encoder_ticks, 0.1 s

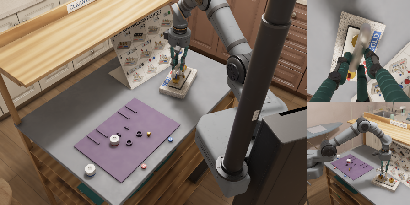R joints 6 -13 54 83 -13 51 -23, 651 39 130, 0 1 -100, -28 96 0, 31. Torso joints 891. Base. Camera -472 540 1072, 68 -23 -70, -32 -95 0
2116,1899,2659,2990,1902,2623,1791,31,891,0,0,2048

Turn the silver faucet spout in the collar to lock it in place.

2088,1934,2675,2954,1896,2649,1974,19,891,0,0,2048
